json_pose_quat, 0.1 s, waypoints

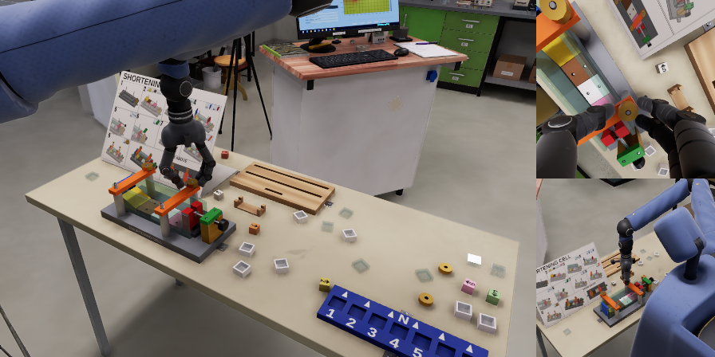R 620 -240 136, 2 -3 -100, 78 -63 4, 32, tips 0 -28 177, 15 26 178, -15 27 178. Base. Camera -103 -864 727, 75 40 -53, 48 -88 2
{"arm": {"position": [0.620, -0.240, 0.136], "rotation": [0.018, 0.902, 0.430, 0.004], "gripper": 0.032, "thumb": [0.000, -0.028, 0.177], "index": [0.015, 0.026, 0.178], "middle": [-0.015, 0.027, 0.178]}, "base": [0.000, 0.000, 0.000]}

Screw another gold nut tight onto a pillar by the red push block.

{"arm": {"rotation": [0.018, 0.905, 0.426, 0.003], "gripper": 0.026, "thumb": [0.000, -0.023, 0.177], "index": [0.015, 0.019, 0.178], "middle": [-0.015, 0.022, 0.178]}, "base": [0.000, 0.000, 0.001]}
